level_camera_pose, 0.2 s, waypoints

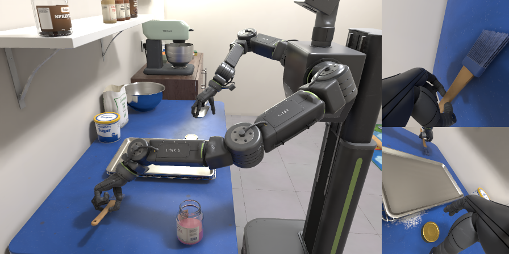R 61 468 1159, -3 100 0, -90 -2 -43, 80, tips 13 -7 104, 20 84 106, 5 86 105, -8 34 55, -18 33 49. L -243 561 632, -5 82 -57, 100 0 -9, 6, tips 15 -27 90, 15 -52 92, 5 -37 54, -8 -34 49, -18 -33 45. Camera 599, 0 42 91, 100 0 0
R515617540497600500410498457080t500500500i500500500m500500500r500500500l500500500 L439640408495582443600500491006t500500500i500500500m500500500r500500500l500500500

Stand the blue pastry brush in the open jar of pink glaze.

R515617540497600500410498457079t500501500i500501500 L439632408496582443600500492002t500498499i500503499m500500502r500499501
